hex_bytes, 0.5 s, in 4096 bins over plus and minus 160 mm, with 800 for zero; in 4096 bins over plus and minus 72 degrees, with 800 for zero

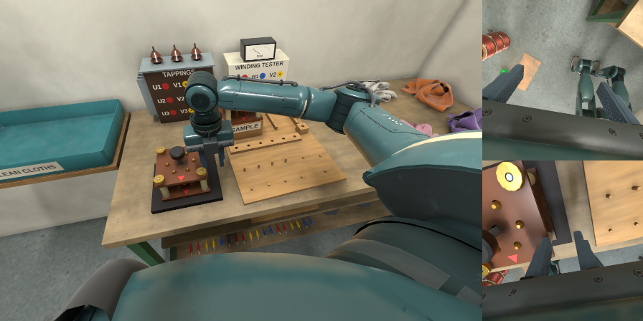R -76 405 360, 0 100 1, 98 0 22, 34. L -468 201 1, 0 100 0, 87 0 50, 110. Base. Head -30 48. Camera 514, 0 74 67, 100 0 0

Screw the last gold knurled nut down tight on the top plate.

68E7ED8028037FE7FEB16800800800800800800000800800800800800
